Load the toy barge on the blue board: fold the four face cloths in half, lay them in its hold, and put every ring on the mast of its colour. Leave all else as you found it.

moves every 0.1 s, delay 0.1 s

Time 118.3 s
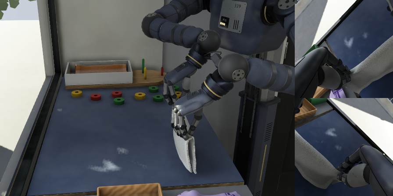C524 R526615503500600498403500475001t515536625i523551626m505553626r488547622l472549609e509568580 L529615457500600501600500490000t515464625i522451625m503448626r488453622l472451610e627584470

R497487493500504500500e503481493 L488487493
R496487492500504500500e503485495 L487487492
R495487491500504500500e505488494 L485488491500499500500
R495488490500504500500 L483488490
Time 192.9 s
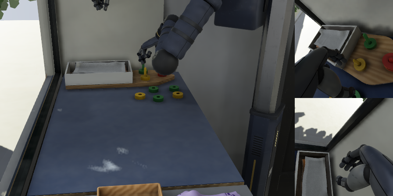C524 R452562646500600500410500544020t515529624i521564625m504565625r487565621l472566609e545521675 L508622631500600500589500454064t515493624i524414625m507414625r490459566l479461559e519593541

L508509471e504487468
L507509471500499500500
L507509471500497500500
L507509471500496500500
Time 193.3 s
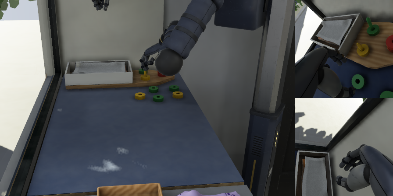C524 R452562646500600500410500544020t515529624i521564625m504565625r487565621l472566609e545521675 L511626620500600500589500454064t515493624i524414625m507414625r490459566l479461559e521588527

L507510471500497499500
L506511471500497500500
L505511472499497500500
L505510474499497500500
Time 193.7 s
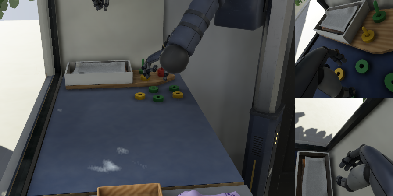C524 R452562646500600500410500544020t515529624i521564625m504565625r487565621l472566609e545521675 L514631606500600500591500459064t515493624i524414625m507414625r490459566l479461559e525581515

L504509478500497500500
L503508482
L502507485500498500500
L502506488
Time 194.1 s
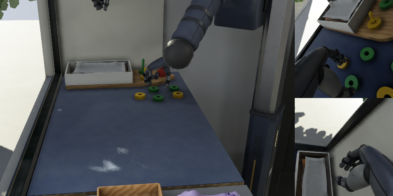C524 R452562646500600500410500544020t515529624i521564625m504565625r487565621l472566609e545521675 L515634597500600500592500462064t515493624i524414625m507414625r490459566l479461559e526574507

L501504491500499500500
L500502495
hold
hold
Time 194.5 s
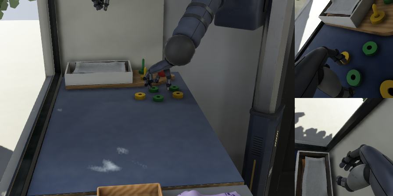C524 R452562646500600500410500544020t515529624i521564625m504565625r487565621l472566609e545521675 L516636592500600500593500464064t515493624i524414625m507414625r490459566l479461559e527571504

hold
L501504500
L501509500
L500513500e500504503
L500514500e500504503
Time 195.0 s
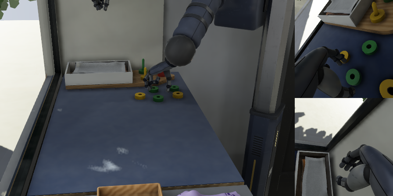C524 R452562646500600500410500544020t515529624i521564625m504565625r487565621l472566609e545521675 L516638592500600500593500464064t515493624i524414625m507414625r490459566l479461559e527572505

L500515500
L500515500
L500514499
L500511500
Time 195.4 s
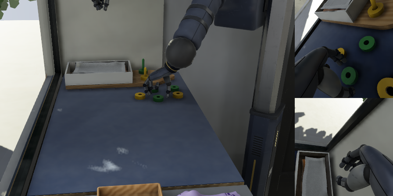C524 R452562646500600500410500544020t515529624i521564625m504565625r487565621l472566609e545521675 L516645592500600500593500464064t515493624i524414625m507414625r490459566l479461559e528574506

L501506500
hold
hold
hold
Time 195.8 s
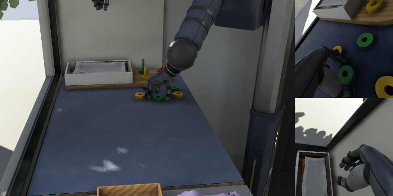C524 R452562646500600500410500544020t515529624i521564625m504565625r487565621l472566609e545521675 L516648592500600500593500464064t515493624i524414625m507414625r490459566l479461559e529575506

hold
Lt500495500i500504500m500504500
Lt500488500i500512500m500512500
Lt500498500i500504500m500505500
Lt500492500i500503500m500503500r500500499
Lt500498500i500503500m500503500r500501500
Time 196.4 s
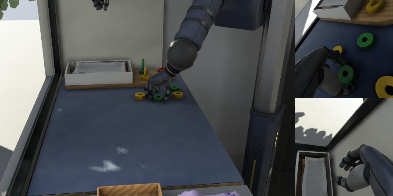C524 R452562646500600500410500544020t515529624i521564625m504565625r487565621l472566609e545521675 L516648592500600500593500464050t515486624i524421625m507421625r490459566l479461559e529575506

Lt500496500i500505500m500505500
Lt500497500i500502500m500502500
Lt501485497i499507499m500506498r500499498l500500498
Lt500499500i500501500m500501500r500499500l500500501
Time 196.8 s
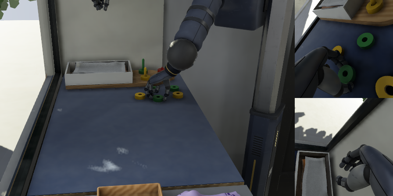C524 R452562646500600500410500544020t515529624i521564625m504565625r487565621l472566609e545521675 L516647592500600500593500464041t515481624i524425625m507425625r490460566l479461559e529575506

Lt500497500i500503500m500504500r500500499l501500500
Lt500493499i500505499m500505499r500500497l500500497
Lt500493499i500504499m500504499l501500497
Lt500494499m500504499r500500497l501500497
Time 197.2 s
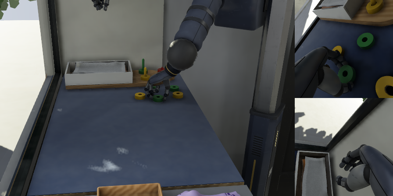C524 R452562646500600500410500544020t515529624i521564625m504565625r487565621l472566609e545521675 L516647592500600500593500464038t515480624i524427625m507427625r490460563l479461557e529575506

L500499500t500496499i500502500m500503499r500500497l500499498
L500496500t501497500m500502500r500499498
L500492500t501498500i499501500r500499500l500500501
L501487500
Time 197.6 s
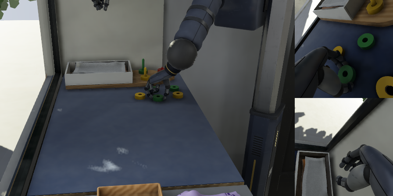C524 R452562646500600500410500544020t515529624i521564625m504565625r487565621l472566609e545521675 L516646592500600500593500464039t515481624i524427625m507427625r490459560l479460555e529575506

L501483500t500498500r500500502l500501502
L501482501i500501500m500501500
L499482502r500501502l500500502
L498482508500502500500
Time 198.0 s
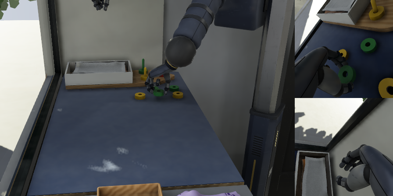C524 R452562646500600500410500544020t515529624i521564625m504565625r487565621l472566609e545521675 L516640592500600500593500464040t515482625i523427625m507427626r490459562l478461557e528572505

L497482515500503500500r500500502
L495483523500503500500t500498499
L493485529500502500500e491519523
L492486533500502500500
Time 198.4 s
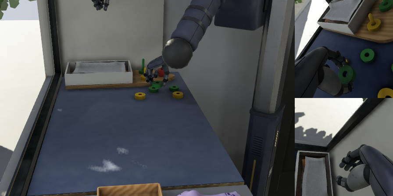C524 R452562646500600500410500544020t515529624i521564625m504565625r487565621l472566609e545521675 L514632600500600500592500460040t515482624i524427625m507427626r490459565l478460558e526575508

L492487535500503500500
L492488535500503500500t499497500m500502499
L492489534500503500500t499496500r500500499
L492490532500503500500t500496500l501500499
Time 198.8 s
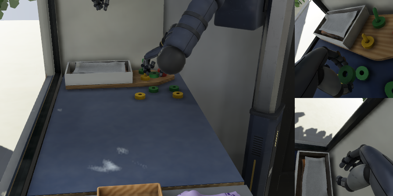C524 R452562646500600500410500544020t515529624i521564625m504565625r487565621l472566609e545521675 L511627614500600500590500457040t515482624i524427625m507427625r490459565l478460558e522584521

L493489530500503500500r500500498
L493489529500503500500t500497500
L492490529t500498500
L492491530501502500500r499500500
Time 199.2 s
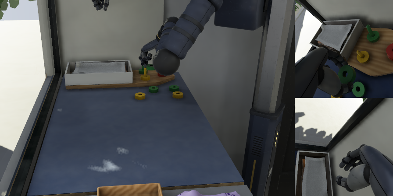C524 R452562646500600500410500544020t515529624i521564625m504565625r487565621l472566609e545521675 L508623627500600500588500453039t515481624i524427625m507427625r491459563l479460557e519590535

L492491530500503500500r499500501l500500501e489503530
L492492529500503500500t500498500r500500501e489501530
L492494530500503500500m500501500r500500501
L492496530500503500500
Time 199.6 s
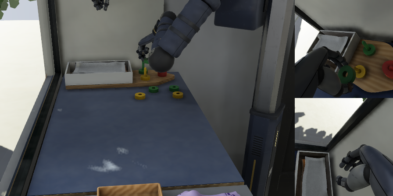C524 R452562646500600500410500544020t515529624i521564625m504565625r487565621l472566609e545521675 L505619638500600500587499450040t515482625i524427625m507427625r490460564l479460558e515592548

L492498530r500500501
L492500530501502501500t501498500
L492500529501502501500l500500501
L493500527500502500500
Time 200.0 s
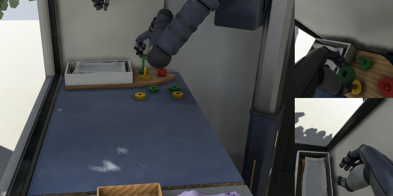C524 R452562646500600500410500544020t515529624i521564625m504565625r487565621l472566609e545521675 L502619651500600500585500447040t515482625i524427625m507427625r490460565l479460558e514593561

L494501524500502500500
L495501521
L496501517501501500500
L497501513501501500500
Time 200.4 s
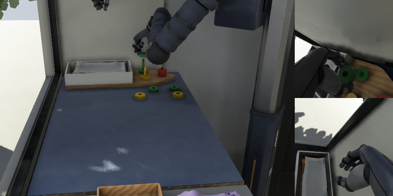C524 R452562646500600500410500544020t515529624i521564625m504565625r487565621l472566609e545521675 L499619663500600500583500445040t515482625i524427625m507427625r490460565l479460559e513592570

L498501509
Lt500498500
hold
hold
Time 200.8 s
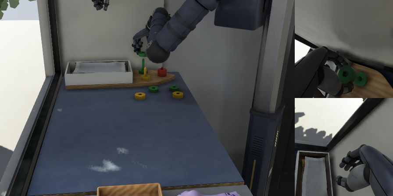C524 R452562646500600500410500544020t515529624i521564625m504565625r487565621l472566609e545521675 L499620666500600500583500444040t515482625i524427625m507427625r490460565l479460559e513592574

L500504500
L499509500
L499509500
L500507500e498499498
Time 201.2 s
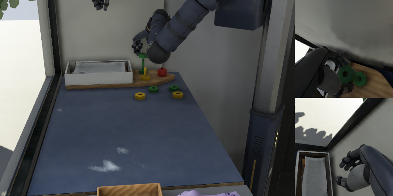C524 R452562646500600500410500544020t515529624i521564625m504565625r487565621l472566609e545521675 L499622666500600500583500444040t515482625i524427625m507427625r490460565l479460559e514592573

L500506499e498499498
L500507499
L500507500
L501507500
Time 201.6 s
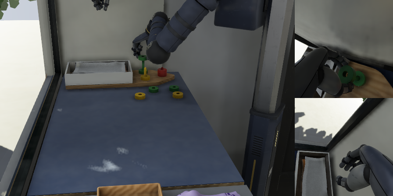C524 R452562646500600500410500544020t515529624i521564625m504565625r487565621l472566609e545521675 L498625666500600500583500444040t515482625i524427625m507427625r490460565l479460559e514592572

L501505500
hold
hold
hold
L500504500
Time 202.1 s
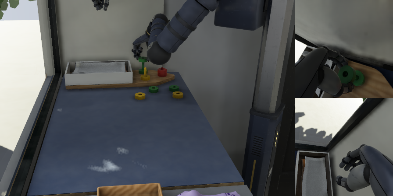C524 R452562646500600500410500544020t515529624i521564625m504565625r487565621l472566609e545521675 L499626666500600500583500444040t515482625i524427625m507427625r490460565l479460559e514593572

L500509500
L500513500
L500514500
L500515500
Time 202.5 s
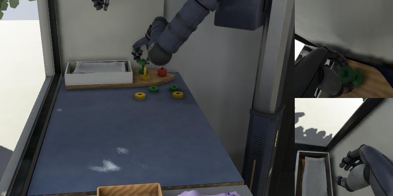C524 R452562646500600500410500544020t515529624i521564625m504565625r487565621l472566609e545521675 L498631666500600500583500444040t515482625i524427625m507427625r490460565l479460559e515593571

L501516500
L501514500
L500511500
hold
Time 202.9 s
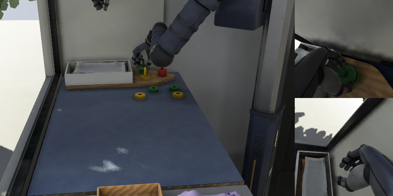C524 R452562646500600500410500544020t515529624i521564625m504565625r487565621l472566609e545521675 L499636666500600500583500444040t515482625i524427625m507427625r490460565l479460559e517595571

L500502500
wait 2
Lt500499500i500501500
Lt501500500i500501500m500501500
Lt500502500i500498500m500498500
Lt500503500i500497500m500497500
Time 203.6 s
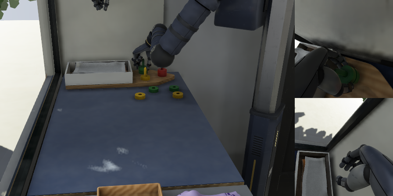C524 R452562646500600500410500544020t515529624i521564625m504565625r487565621l472566609e545521675 L498638666500600500583500444040t516482625i524427625m507427625r490460565l479460559e518595571

Lt500504500i500495500m500495500
Lt500507500i500491500m500491500
Li500493500m500493500r500500501
hold
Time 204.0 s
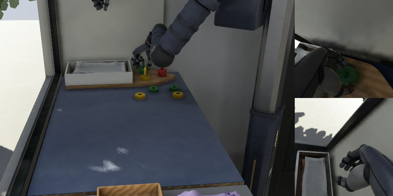C524 R452562646500600500410500544020t515529624i521564625m504565625r487565621l472566609e545521675 L498638666500600500583500444051t516487625i524421625m507421626r490460565l479460559e518595571

Lt500501500
hold
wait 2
L501494500t500502500i500497500m500497500
L501488500
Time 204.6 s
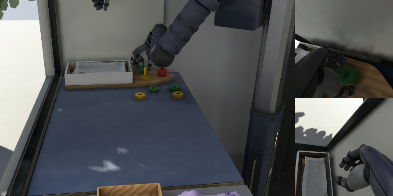C524 R452562646500600500410500544020t515529624i521564625m504565625r487565621l472566609e545521675 L498638666500600500583500444058t515490625i524417625m507417625r490460566l479460559e517595571

L500481500
L499476500i500499500e492493503
L500473500499500500500e490492504
L501473499
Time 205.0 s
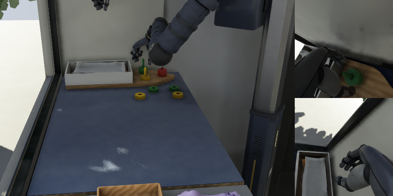C524 R452562646500600500410500544020t515529624i521564625m504565625r487565621l472566609e545521675 L498629666500600500583500444063t515492625i524414625m507414625r490460566l479460559e516594571

L501479498500499500500
L502486495500498500500
L505492485500496500500
L508495475500494500500
